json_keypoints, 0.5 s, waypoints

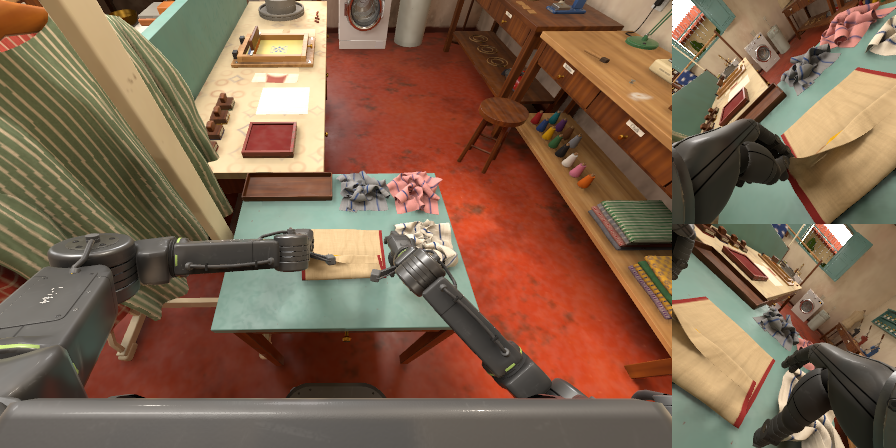R 458 -143 886, 13 0 -99, 99 1 13, 79, tips 13 -7 104, 20 83 106, 5 86 105, -9 33 56, -18 33 50. L 476 75 872, 0 0 -100, -100 0 0, 0, tips 14 -49 98, 19 -48 106, 4 -34 98, -8 -36 47, -18 -35 43. Base. Head 0 54. Camera 126 0 1500, 58 0 -81, 0 -100 0
{"right": {"points": [441.5, -143.0, 1005.0, 408.5, -143.5, 879.4, 506.8, -142.7, 892.8], "thumb": [12.6, -6.9, 104.0], "index": [20.0, 83.4, 105.6], "middle": [5.2, 86.3, 105.3], "ring": [-8.6, 33.4, 55.8], "little": [-17.8, 32.6, 50.3]}, "left": {"points": [477.0, 74.9, 991.9, 466.5, 75.2, 872.0, 486.5, 75.1, 871.9], "thumb": [13.7, -48.7, 98.1], "index": [19.5, -48.2, 105.9], "middle": [4.2, -33.6, 98.2], "ring": [-8.4, -36.1, 47.0], "little": [-18.3, -35.1, 42.5]}, "base": [0.0, 0.0, 0.000], "head": [0.000, 0.950]}

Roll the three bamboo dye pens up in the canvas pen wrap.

{"right": {"points": [455.6, -134.3, 996.9, 436.9, -135.6, 875.3, 491.1, -135.4, 879.1], "thumb": [12.9, 15.0, 104.6], "index": [20.0, 63.1, 105.4], "middle": [5.2, 62.5, 105.3], "ring": [-8.7, 33.5, 55.8], "little": [-17.5, 32.6, 50.6]}, "left": {"points": [490.7, 76.6, 991.1, 481.1, 76.9, 871.0, 501.1, 76.8, 871.1], "thumb": [16.1, -59.6, 90.7], "index": [16.8, -32.3, 98.4], "middle": [4.3, -34.2, 98.4], "ring": [-8.6, -36.1, 47.1], "little": [-17.9, -34.3, 43.2]}, "base": [-0.1, 0.0, 0.000], "head": [0.002, 0.950]}
